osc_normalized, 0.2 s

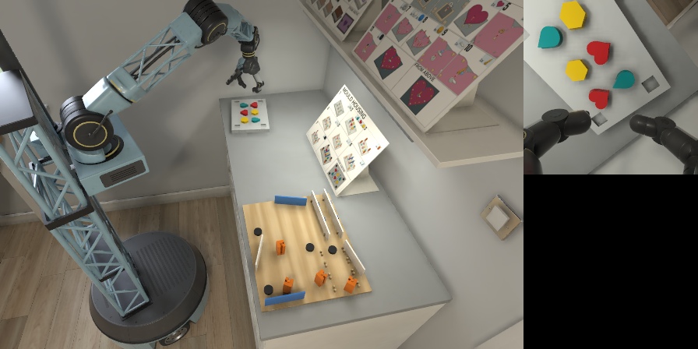R 836 252 127, 0 0 -100, -31 95 0, 43, tips 0 -34 158, 30 121 161, 0 32 160, -30 124 157. Camera 50 -967 966, 41 57 -71, 82 -57 1

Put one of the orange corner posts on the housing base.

[0.000, 0.000, 0.000, 0.000, 0.000, 0.000, 0.40, 0.000, -0.015, 0.014, 0.000, 0.010, -0.008, 0.000, 0.018, 0.013, 0.000, 0.000, 0.000]
